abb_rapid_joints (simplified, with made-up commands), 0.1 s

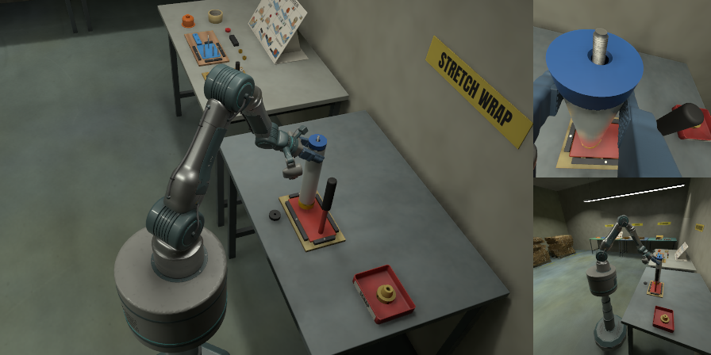R joints -18 32 120 -115 39 -31, 658 55 328, 75 -36 -56, -42 -91 1, 67. Torso joints 478. Base. Camera -344 -797 1551, 46 52 -72, 79 -61 6
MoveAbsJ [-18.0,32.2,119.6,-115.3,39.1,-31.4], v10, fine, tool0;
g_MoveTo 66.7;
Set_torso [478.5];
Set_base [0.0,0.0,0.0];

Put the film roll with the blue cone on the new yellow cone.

MoveAbsJ [-18.0,32.4,119.5,-115.4,39.1,-31.4], v10, fine, tool0;
g_MoveTo 81.8;
Set_base [0.1,0.0,0.0];
